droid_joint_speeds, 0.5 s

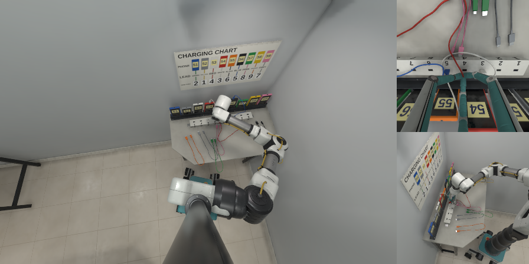R joints 60 28 -74 111 55 -94 -4, 564 -20 76, 20 7 -98, 16 98 10, 0, tips 0 -4 200, 5 3 201, -4 3 201. Torso joints 432. Base. Camera 38 5 1081, 35 7 -93, 20 -98 0

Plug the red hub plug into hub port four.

[-0.18, 0.14, -0.09, 0.22, -0.61, 0.32, 0.13, 0.88, 0.000, 0.000, 0.000, 0.000, 0.000, 0.000, 0.000, 0.000, 0.000, 0.000, 0.000, 0.000, 0.000]
